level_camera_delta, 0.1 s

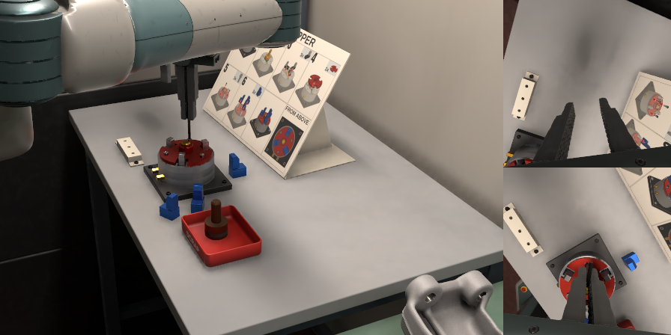R -125 595 1331, 0 100 0, 97 0 -24, 4. L -179 587 1539, 0 100 0, 58 0 81, 39. Base. Camera 735, 1 48 88, 100 -1 0

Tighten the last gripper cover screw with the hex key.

R500504500500534500496 L500500500500500500500 B500500500
